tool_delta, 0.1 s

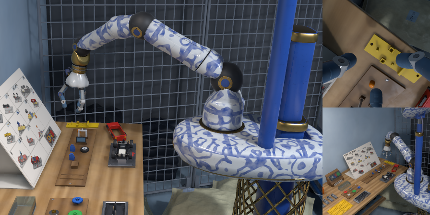R -324 674 1662, -14 99 -2, 98 15 13, 58, tips 0 -37 147, 32 18 146, -32 18 147. Base. Camera 765, 2 37 93, 100 -5 0

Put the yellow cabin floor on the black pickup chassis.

R504501526501500508499t500501500i500500500m501500500
